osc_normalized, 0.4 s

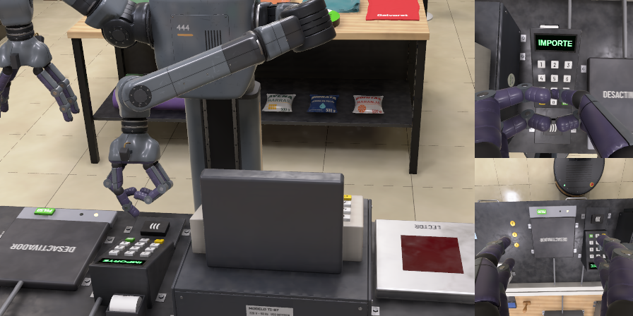R 561 -306 325, 0 0 -100, 0 100 0, 151, tips 22 -87 176, 22 87 176, -22 87 176, -22 -87 176. L 663 -58 128, 34 0 -94, 0 -100 0, 0, tips 0 0 176, 22 -13 130, -22 -13 130, -22 13 130. Camera 2039 436 1009, -87 -16 -47, -16 99 -5

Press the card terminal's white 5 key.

[0.000, 0.000, 0.000, 0.000, 0.000, 0.000, -1.00, 0.000, 0.000, 0.000, 0.000, 0.000, 0.000, 0.000, 0.000, 0.000, 0.000, 0.000, 0.000, 0.104, 0.009, -0.246, 0.000, 0.000, 0.000, 1.00, 0.000, 0.000, 0.000, 0.000, 0.000, 0.000, 0.000, 0.000, 0.000, 0.000, 0.000, 0.000]
